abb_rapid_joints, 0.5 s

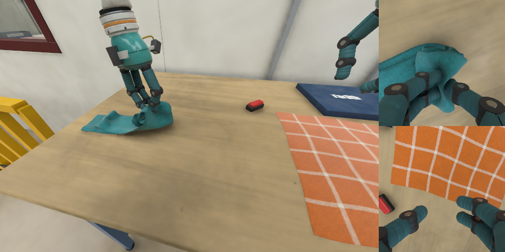R joints 88 55 -71 91 93 -89 -148, 500 -178 168, -1 1 -100, -93 -38 0, 37, tips 0 -27 145, 12 27 147, -12 26 147. L joints 81 67 -84 104 -82 64 -57, 438 205 78, -4 -20 -98, -30 -93 20, 0, tips 0 11 147, 12 -6 148, -12 -7 147. Torso joints 483. Base. Head 18 39. Camera 190 26 249, 74 24 -63, 31 -95 0
T_ROB_R: MoveAbsJ [87.7,54.9,-70.9,91.1,92.7,-89.1,-147.6], vmax, fine, tool0;
T_ROB_R: g_MoveTo 36.9;
T_ROB_R: Set_thumb [0.0,-27.5,145.2];
T_ROB_R: Set_index [11.5,26.7,146.5];
T_ROB_R: Set_middle [-11.5,26.5,146.7];
T_ROB_L: MoveAbsJ [81.3,67.4,-83.6,104.3,-82.4,64.5,-56.5], vmax, fine, tool0;
T_ROB_L: g_MoveTo 0.2;
T_ROB_L: Set_thumb [0.0,10.8,147.2];
T_ROB_L: Set_index [11.5,-6.4,147.6];
T_ROB_L: Set_middle [-11.5,-6.7,147.3];
Set_torso [482.9];
Set_base [0.0,0.0,0.0];
Set_head [17.8,39.1];

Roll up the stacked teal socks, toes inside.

T_ROB_R: g_MoveTo 37.3;
T_ROB_R: Set_thumb [0.0,-27.9,145.6];
T_ROB_R: Set_index [11.5,26.8,146.6];
T_ROB_R: Set_middle [-11.5,26.6,146.7];
T_ROB_L: MoveAbsJ [72.5,75.1,-78.0,101.2,-68.2,56.3,-62.0], vmax, fine, tool0;
T_ROB_L: g_MoveTo 0.0;
T_ROB_L: Set_thumb [0.0,-7.9,138.3];
T_ROB_L: Set_index [11.5,6.9,141.8];
T_ROB_L: Set_middle [-11.5,5.6,141.9];
Set_head [17.8,39.0];
